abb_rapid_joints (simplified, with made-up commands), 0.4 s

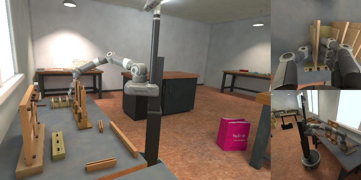R joints 41 73 48 68 -67 63 -42, 752 -170 79, 12 8 -99, 83 54 14, 21, tips 0 -24 175, 30 20 178, 0 20 178, -30 20 178. Torso joints 873. Base. Camera -32 1397 567, 8 -97 -22, -99 -9 5
MoveAbsJ [41.4,72.6,48.4,68.0,-67.2,63.3,-41.7], v10, fine, tool0;
g_MoveTo 20.5;
Set_thumb [0.0,-23.6,175.5];
Set_index [30.3,19.9,178.2];
Set_middle [0.0,20.2,178.2];
Set_ring [-30.3,20.1,178.1];
Set_torso [872.6];
Set_base [0.0,0.0,0.0];

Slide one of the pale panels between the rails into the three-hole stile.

MoveAbsJ [41.4,72.7,48.3,68.1,-67.2,62.9,-41.4], v10, fine, tool0;
g_MoveTo 8.1;
Set_thumb [0.0,-17.7,176.4];
Set_index [30.3,12.2,178.3];
Set_middle [0.0,12.6,178.3];
Set_ring [-30.3,12.5,178.1];
